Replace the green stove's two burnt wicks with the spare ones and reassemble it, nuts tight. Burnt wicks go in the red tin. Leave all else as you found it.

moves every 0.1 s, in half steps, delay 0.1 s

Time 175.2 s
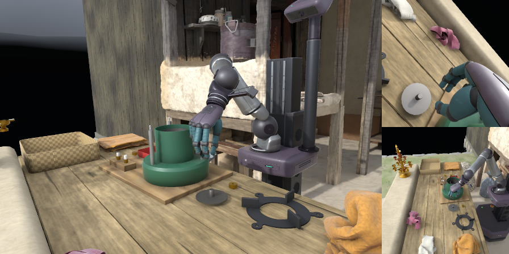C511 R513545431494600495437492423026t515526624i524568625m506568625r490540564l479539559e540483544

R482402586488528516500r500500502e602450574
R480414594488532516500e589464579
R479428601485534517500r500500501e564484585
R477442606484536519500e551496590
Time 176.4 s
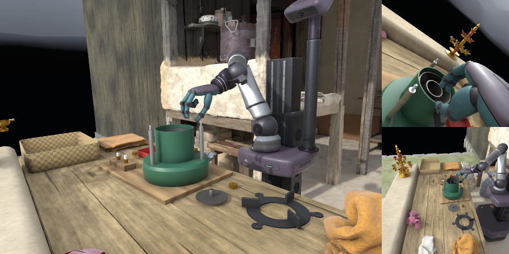C511 R503531472462591485415459466026t515526624i524568625m507568625r490540566l479539560e561480578

hold
hold
R500514500t500504500i500496500m500496500
R500528500
R502538501
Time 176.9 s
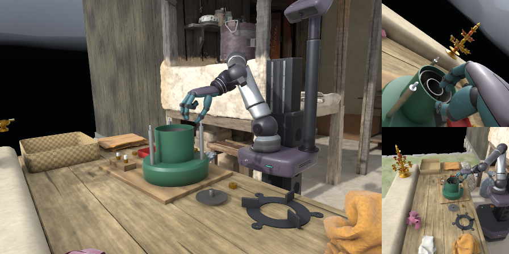C511 R503533472462591485415459466023t516528624i524566625m507566625r490540566l479539560e561480577

R502536501t500504499i499499500m500498499
R502524501t499499500i500501500m499500500
R500512500t500506498i499497499m500497499r500500499l500500499
Rt501513496i499493498m500493498r500500497l501500497
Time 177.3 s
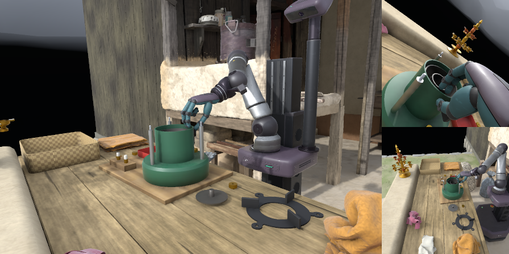C511 R503539472462591485415459466018t515531624i524564625m506563625r490540566l479539559e561479576

Rt502519494i499491498m500491497
Rt499494502i501504501m500502501r500500502l500500501
Ri501504502m500504502
Rt501507498i499496499m499495498r500501501l500500501
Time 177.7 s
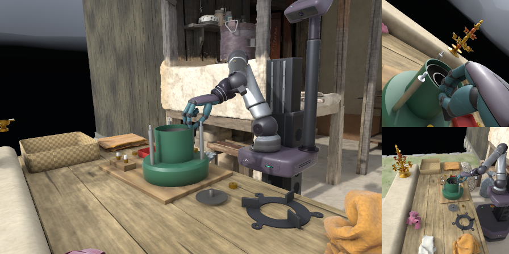C511 R503539472462591485415459466007t516538622i523561624m506559624r490540565l479539558e561479576

R501500503t504533484i497483494m499483492r500500497l501501498
Rt500501501i500498501m500498501r500500501l500500501
Rt499498502i501502501m500500501r500500501l500500501
R499500502t502517492i499491496m499491495r500501499l500500499
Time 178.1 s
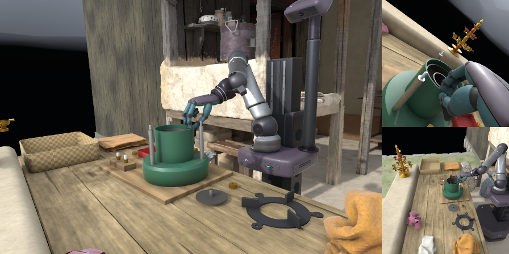C511 R503539472462591485415459466002t516540623i523558625m506557625r490540566l478539559e561479576

Rt506536477i497481490m499482489r500500497
Rt507540472i497479489m499479487r500500497l501501497
Ri497478489m499478487r500500497l501501497
Rt507537474r500500497
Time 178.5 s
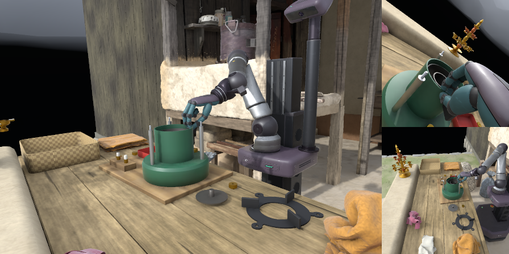C511 R503539472462591485415459466000t515545621i521556624m505556623r490540562l479540556e561479576

Rr500500497l500500498
Rr500500497l500500498
hold
Rr500501498l500501498
R502496501
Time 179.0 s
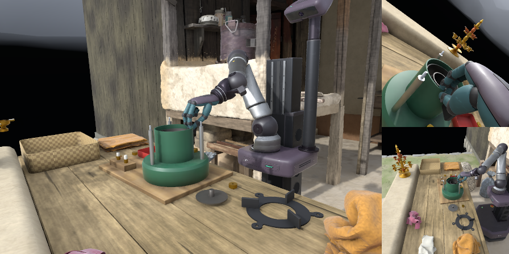C511 R503539472462591485415459466000t516545621i524556624m506555624r490541558l479540553e561479576

R502484501
R502470501r499501499l500501499
R502450501
R502436501
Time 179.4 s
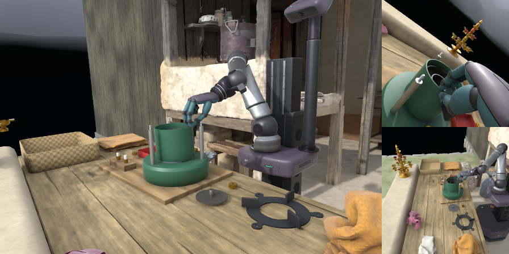C511 R503535472462591485415460466000t517545621i524556624m507555624r490542557l478542551e561480577

R501424503t505537474m498478486r500501499
R501420503
R502418501
R502420501
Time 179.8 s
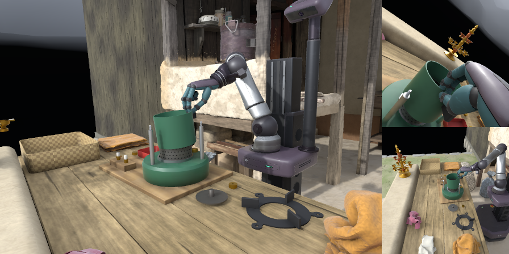C511 R503522472463591485415460466000t517545621i524556624m506556624r490542556l478542551e559481580

R502430501
R502442501
R502464501
hold
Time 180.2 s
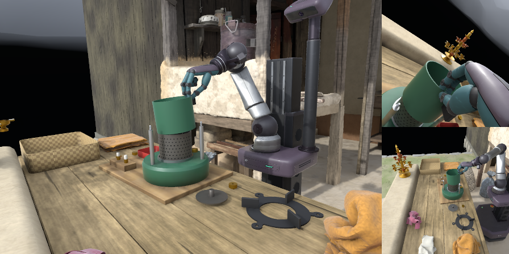C511 R503512472463592485415460466000t517545621i524556624m506556624r490543556l478542551e558482580

hold
hold
R500476500t505536475i495477487
R501452494
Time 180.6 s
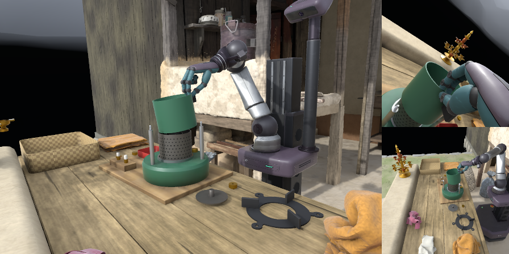C511 R503511472463592485415460466000t517545621i524556624m506556624r490543556l478542551e558481579

R504434473498500504500
R508434446500500504500
R509460414499500506500
R512488395499500506500
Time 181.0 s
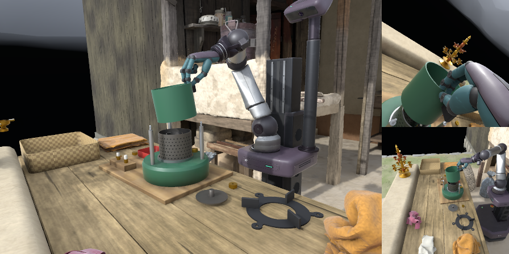C511 R503501464461591485415459466000t517545621i524556624m506556624r490543556l478542551e561477570

R510506408e569460404
R508510435497500505500e565472427
R504512458497500505500e556482447
R503514466t504536476i495477488m498477485e544488454
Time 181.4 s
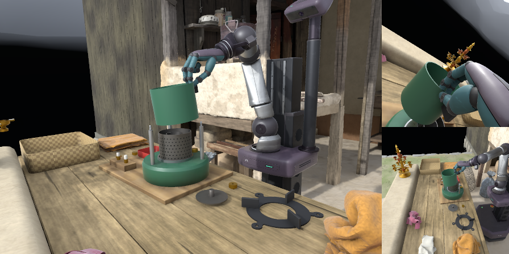C511 R504503450459590485417456466000t517545621i524556624m506556624r490543556l478542551e572471555

R503512466498500504500e534492456
R505510465e516496461
R506514459498500504500e473504468
R506524445498500504500e428512464
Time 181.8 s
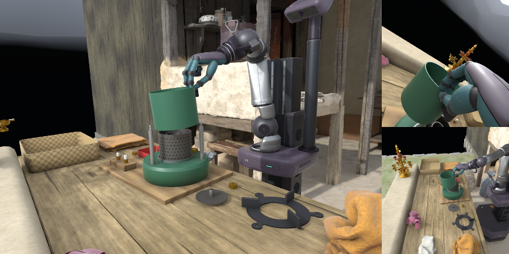C511 R505505443458589485417455467000t516545621i524556624m507556624r490543556l478542551e575470548

R505536432497500505500e405520453
R508546417497500505500
R512558404497500505500
R513566396499500506500
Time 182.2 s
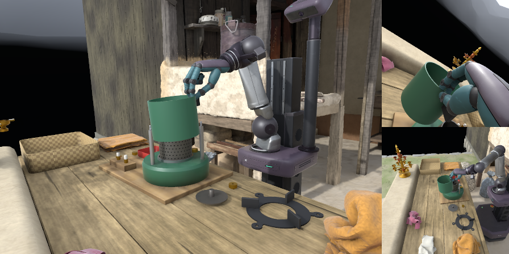C511 R505513430456588484418453467000t516545621i524556624m507556624r490543556l478542551e557475538

R514572394498498508500
R515576397498498508500
R513578400497498507500e455560393
R512584404497500505500t504535477i495477487m498477484e462566392
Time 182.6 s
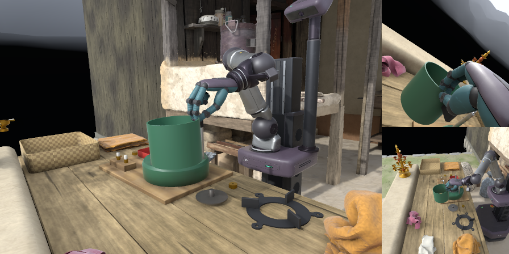C511 R507527411453587484420450467000t516545621i524556624m507556624r490543556l478542551e547484519

R510586408497500505500
R509590414497500505500
R509594420497500505500
R507590437
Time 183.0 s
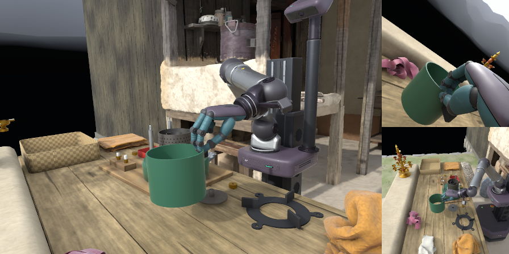C511 R508543394451585483421448468000t516545621i523556624m506555624r490543556l478542551e543496501

R506578459498500504500e492550446
R502562481
R500548496
R500530500
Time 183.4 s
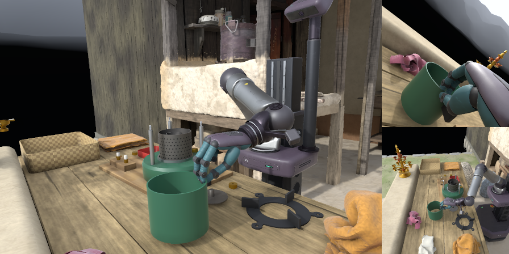C511 R509556389450585483422447468000t516545621i523556624m506555624r490543556l478542551e542503494

R501514503499498502500
hold
hold
R501496503
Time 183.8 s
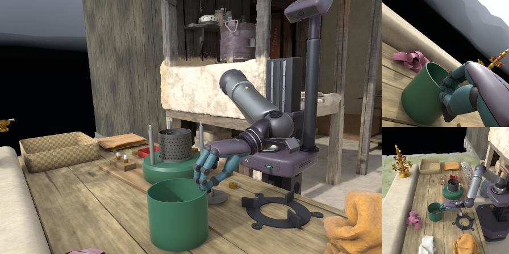C511 R509558389449584483422447467000t516545621i523556624m506555624r490543556l478542551e541503493

hold
Rt504534478i496476487e511496496
Re529482496
R501496503e546472495
Re556468493
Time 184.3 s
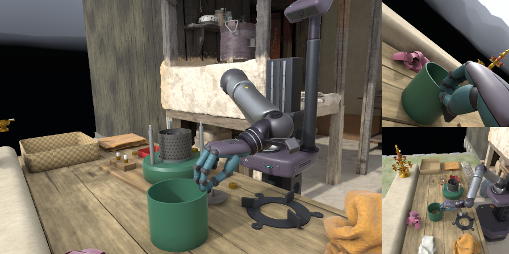C511 R509558388449584483422447467000t516545621i523556624m506555624r490543556l478542551e545501493

Re559470492
Re557474491
Re557478491
Rt503534478m498476483e557482491
